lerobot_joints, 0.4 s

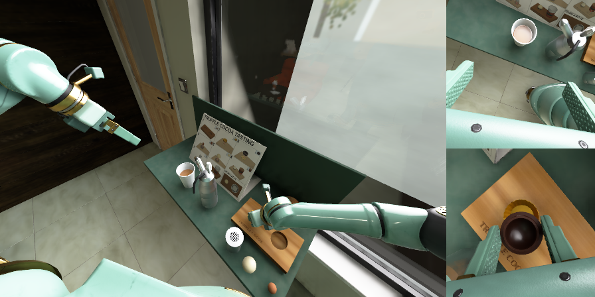R joints 70 24 -111 103 55 -65 -95, 400 -37 76, 33 23 -92, 55 -84 -1, 49. L joints -4 82 32 126 -123 109 -21, 367 394 427, 42 -16 -90, -35 -94 0, 110. Torso joints 494. Base. Head 15 42. Camera 106 22 679, 72 20 -67, 27 -96 0
{"right_j1.pos": 69.5, "right_j2.pos": 23.9, "right_j3.pos": -111.4, "right_j4.pos": 103.0, "right_j5.pos": 55.2, "right_j6.pos": -64.8, "right_j7.pos": -95.0, "right_grip.pos": 44, "left_j1.pos": -4.2, "left_j2.pos": 82.0, "left_j3.pos": 32.1, "left_j4.pos": 126.0, "left_j5.pos": -122.6, "left_j6.pos": 109.4, "left_j7.pos": -21.5, "left_grip.pos": 100, "t1.pos": 493.9, "forward.pos": 0.0, "left.pos": 0.0, "turn_left.pos": 0.0, "pan.pos": 15.5, "tilt.pos": 41.7}

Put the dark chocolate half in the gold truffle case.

{"right_j1.pos": 67.0, "right_j2.pos": 20.5, "right_j3.pos": -111.6, "right_j4.pos": 95.0, "right_j5.pos": 53.7, "right_j6.pos": -60.1, "right_j7.pos": -98.5, "right_grip.pos": 40, "left_j1.pos": -4.2, "left_j2.pos": 81.9, "left_j3.pos": 32.1, "left_j4.pos": 125.9, "left_j5.pos": -122.6, "left_j6.pos": 109.4, "left_j7.pos": -21.6, "left_grip.pos": 100, "t1.pos": 493.8, "forward.pos": 0.1, "left.pos": -0.1, "turn_left.pos": 0.0, "pan.pos": 15.5, "tilt.pos": 41.7}
